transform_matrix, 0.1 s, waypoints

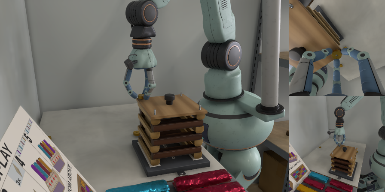R 330 126 197, 0 0 -100, 35 -94 0, 28, tips 0 -23 146, 19 12 146, -19 10 146. Base. Camera 537 885 444, -26 -92 -31, -96 27 0
matrix: 0.938 0.347 0.003 0.330 0.347 -0.938 -0.002 0.126 0.002 0.003 -1.000 0.197; gripper: 0.028; thumb: 0.000 -0.023 0.146; index: 0.019 0.012 0.146; middle: -0.019 0.010 0.146
base: 0.000 0.000 0.000

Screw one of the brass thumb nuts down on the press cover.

matrix: 0.307 0.952 0.000 0.330 0.952 -0.307 0.001 0.125 0.001 0.000 -1.000 0.198; gripper: 0.031; thumb: 0.000 -0.024 0.146; index: 0.021 0.012 0.146; middle: -0.020 0.011 0.146
